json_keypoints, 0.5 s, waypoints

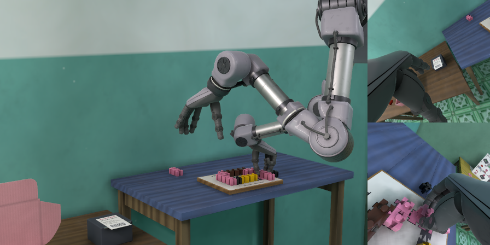R 413 -340 39, 0 0 -100, -54 -84 0, 22, tips 15 26 125, 22 63 126, 5 63 126, -11 40 66, -27 37 59. L 393 287 310, 2 2 -100, -95 32 -1, 96, tips 15 12 123, 26 -105 124, 5 -106 125, -16 -106 122, -40 -102 103. Base. Camera -208 1693 611, 42 -89 -18, -90 -43 -1
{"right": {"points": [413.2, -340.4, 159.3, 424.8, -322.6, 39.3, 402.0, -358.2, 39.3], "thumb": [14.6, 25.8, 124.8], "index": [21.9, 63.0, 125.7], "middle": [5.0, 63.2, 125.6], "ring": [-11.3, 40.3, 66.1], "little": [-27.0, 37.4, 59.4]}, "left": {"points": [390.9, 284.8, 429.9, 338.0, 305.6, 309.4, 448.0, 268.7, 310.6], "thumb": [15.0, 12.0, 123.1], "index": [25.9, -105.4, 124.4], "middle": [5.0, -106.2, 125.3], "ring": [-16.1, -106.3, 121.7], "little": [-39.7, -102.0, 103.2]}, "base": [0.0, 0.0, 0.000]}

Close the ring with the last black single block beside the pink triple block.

{"right": {"points": [416.2, -340.0, 180.6, 422.7, -330.2, 60.6, 410.3, -349.9, 60.6], "thumb": [18.9, 64.0, 108.4], "index": [20.9, 45.6, 118.2], "middle": [5.0, 43.8, 116.4], "ring": [-11.4, 40.4, 61.6], "little": [-27.0, 37.4, 55.9]}, "left": {"points": [391.0, 284.9, 430.0, 337.8, 305.3, 309.4, 448.0, 269.1, 310.6]}, "base": [-0.1, -0.1, 0.000]}
